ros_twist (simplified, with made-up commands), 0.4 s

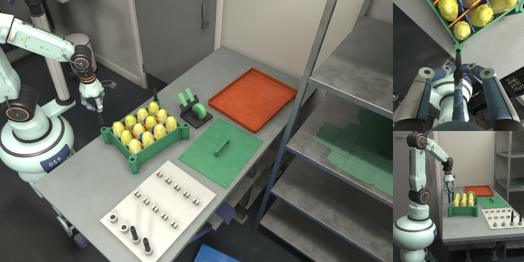R 195 207 231, 0 0 -100, 27 -96 0, 11, tips 0 -14 146, 11 6 146, -13 7 146. Base. Camera 1125 -289 1152, -42 53 -74, 78 62 1

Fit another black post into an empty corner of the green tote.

twist: {linear: {x: -0.002, y: -0.001, z: -0.043}, angular: {x: 0.03, y: 0.00, z: 0.00}}
gripper: {position: 0.000}
thumb: {thumb_x: 0.000, thumb_y: 0.000, thumb_z: 0.000}
index: {index_x: 0.000, index_y: 0.000, index_z: 0.000}
middle: {middle_x: 0.000, middle_y: 0.000, middle_z: 0.000}
cmd_vel: {linear: {x: 0.000, y: 0.000}, angular: {z: 0.000}}
